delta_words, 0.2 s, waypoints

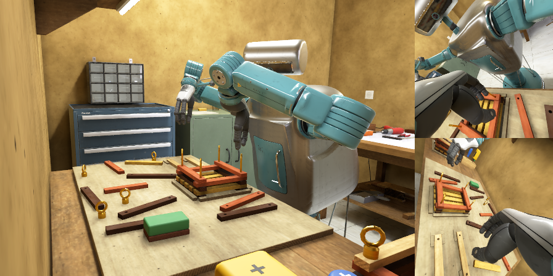R -82 140 1166, 0 100 0, -38 0 -92, 35, tips 15 22 124, 21 72 125, 4 72 125. L 93 161 832, 0 100 1, -30 1 -95, 33, tips 15 -23 124, 21 -71 125, 4 -71 125. Base. Camera 338, 0 18 98, 100 -1 0

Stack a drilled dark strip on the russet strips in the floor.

R right 0 tipaway 0t500500500i500500500m500499500 L right 9 down 20 near 58 tipnear 1 ccw 16 close 1t500500500i500501500m500500500 B500500500
